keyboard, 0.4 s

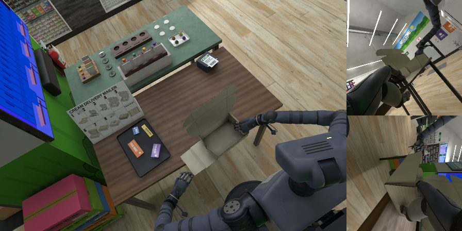R 177 1276 588, -40 74 54, -81 -1 -59, 7, tips 13 40 122, 21 61 124, 4 62 123, -13 62 121, -27 63 110. L -150 1310 279, 44 62 64, -36 78 -51, 17, tips 15 -32 123, 21 -64 124, 4 -64 125, -12 -66 121, -28 -68 110. Base. Camera 2111, -17 86 48, 98 19 0

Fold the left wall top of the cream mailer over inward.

R> x7 L> a3 f34 w2 i1 z4 thumb -1 11 4 index 0 -3 2 middle 0 -3 2
